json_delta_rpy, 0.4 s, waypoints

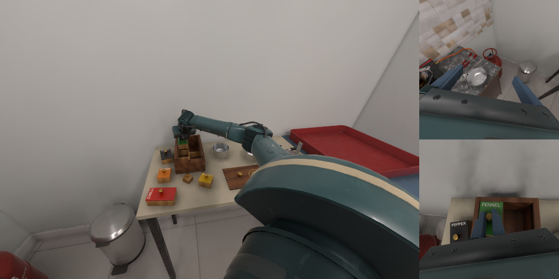R 645 -497 97, 58 -27 -77, -43 -90 0, 14. L 316 372 404, 86 11 -50, -11 -92 -38, 110. Base. Head -50 31. Camera 87 -69 496, 55 -66 -51, -77 -64 0

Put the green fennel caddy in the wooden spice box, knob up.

{"right": {"position": {"x": 0.1, "y": 1.1, "z": -6.7}, "grip": 0.00}, "left": {"position": {"x": 0.0, "y": 0.1, "z": 0.0}}, "base": {"forward": 0.2, "left": 0.1, "turn_left": 0.0}}
